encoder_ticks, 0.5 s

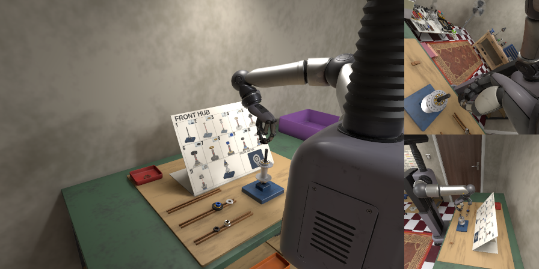R joints 131 58 40 86 -56 -113 -159, 394 -338 230, 0 1 -100, -100 5 0, 12, tips 13 26 104, 20 50 106, 5 50 105, -9 35 49. Torso joints 844. Base. Camera -14 341 549, 67 -65 -37, -70 -72 -1
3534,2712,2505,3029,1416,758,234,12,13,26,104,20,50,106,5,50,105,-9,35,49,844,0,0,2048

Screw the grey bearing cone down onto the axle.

3540,2718,2485,3005,1388,751,190,0,14,32,102,19,46,104,5,48,104,-9,35,49,844,0,0,2048
